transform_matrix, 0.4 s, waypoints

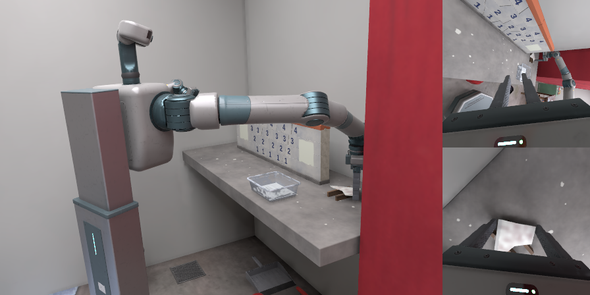R 675 -598 23, 0 0 -100, -95 -32 0, 106. L 671 225 312, 6 -82 -56, 4 -56 83, 30. Base. Camera -675 -1076 592, 72 65 -25, 66 -75 -6
right matrix: 0.323 -0.946 0.001 0.675 -0.946 -0.323 -0.001 -0.598 0.002 -0.001 -1.000 0.023; gripper: 0.106
left matrix: 0.997 0.045 0.057 0.671 0.072 -0.561 -0.824 0.225 -0.005 0.826 -0.563 0.312; gripper: 0.030
base: 0.000 0.000 0.000

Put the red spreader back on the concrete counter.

right matrix: 0.322 -0.947 0.003 0.675 -0.947 -0.322 -0.002 -0.598 0.002 -0.002 -1.000 0.039
left matrix: 0.997 0.045 0.057 0.671 0.072 -0.560 -0.825 0.225 -0.005 0.827 -0.562 0.312
